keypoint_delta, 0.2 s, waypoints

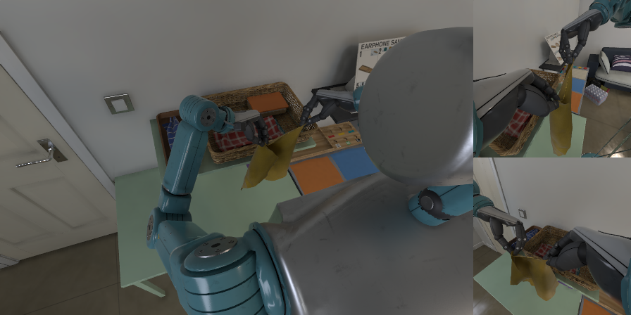R 220 467 457, -53 80 -28, -46 0 89, 0, tips 13 48 123, 22 48 125, 5 51 126. L 103 510 417, 54 81 -23, -44 4 -90, 0, tips 14 -45 122, 22 -55 124, 4 -55 124. Base. Camera 1095, 5 81 58, 100 -6 0

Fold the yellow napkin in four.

R497492499507505498503505506t505521490i496482491m500491495 L499501501499499499499499499t503482491i498515494m501506497 B500500500
